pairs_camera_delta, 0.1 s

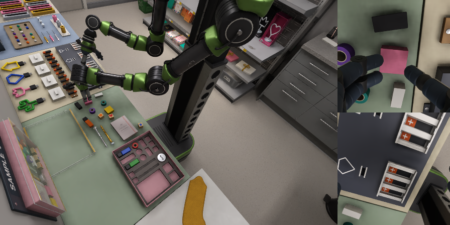R -463 -295 1081, -16 57 80, 44 -68 58, 126, tips 0 -75 146, 12 74 147, -12 74 147. L -465 -91 1000, -16 58 80, -55 -72 41, 25, tips 0 21 145, 12 -21 147, -12 -21 147. Base. Camera 1730, 16 -57 -80

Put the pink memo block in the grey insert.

R: position x=+0 y=+0 z=+0 rotation rx=+0.1 ry=+0.0 rz=+0.0 thumb thumb_x=+0 thumb_y=+0 thumb_z=+0 index index_x=+0 index_y=+0 index_z=+0 middle middle_x=+0 middle_y=+0 middle_z=+0 | L: position x=+0 y=+6 z=+8 rotation rx=-0.1 ry=-0.1 rz=+0.6 grip=+7 thumb thumb_x=+0 thumb_y=+5 thumb_z=+1 index index_x=+0 index_y=-4 index_z=+0 middle middle_x=+0 middle_y=-5 middle_z=+0
